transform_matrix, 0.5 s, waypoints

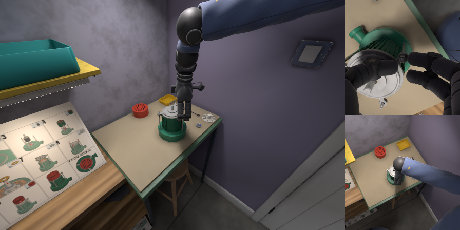R 630 -130 163, 4 3 -100, -100 6 -4, 13, tips 0 -18 158, 15 17 160, -15 17 160. Base. Head -8 36. Camera 142 -18 535, 80 -12 -59, -15 -99 0
matrix: -0.059 -0.997 0.041 0.630 -0.998 0.060 0.029 -0.130 -0.032 -0.039 -0.999 0.163; gripper: 0.013; thumb: 0.000 -0.018 0.158; index: 0.015 0.017 0.160; middle: -0.015 0.017 0.160
base: 0.000 0.000 0.000
head: -0.147 0.632

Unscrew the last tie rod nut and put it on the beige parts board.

matrix: -0.843 -0.537 0.041 0.637 -0.536 0.844 0.028 -0.134 -0.049 0.002 -0.999 0.162; gripper: 0.012; index: 0.015 0.016 0.160; middle: -0.015 0.016 0.159
head: -0.145 0.632
